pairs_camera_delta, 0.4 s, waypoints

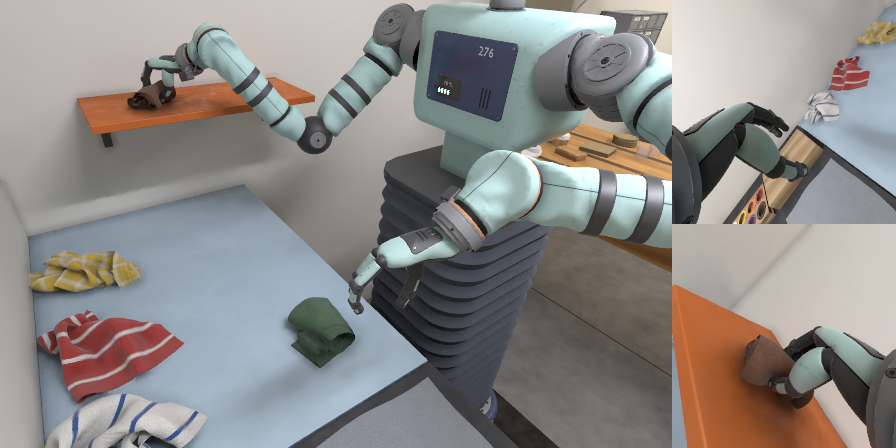R -416 -297 923, -46 67 58, -83 -55 -3, 17, tips 10 22 104, 18 51 105, 3 52 105. L 55 95 503, -27 85 44, 90 7 43, 52, tips 12 -7 105, 18 -71 106, 4 -72 105. Base. Camera 1414, 3 -84 -53

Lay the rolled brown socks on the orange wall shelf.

R: position x=+3 y=-2 z=-2 rotation rx=+0.0 ry=+0.1 rz=-0.1 grip=+5 thumb thumb_x=+3 thumb_y=+0 thumb_z=+0 index index_x=+0 index_y=+6 index_z=+0 middle middle_x=+0 middle_y=+4 middle_z=+0 | L: position x=+0 y=+0 z=+0 grip=+1 thumb thumb_x=+0 thumb_y=+0 thumb_z=+0 index index_x=+0 index_y=+1 index_z=+0 middle middle_x=+0 middle_y=+0 middle_z=+0
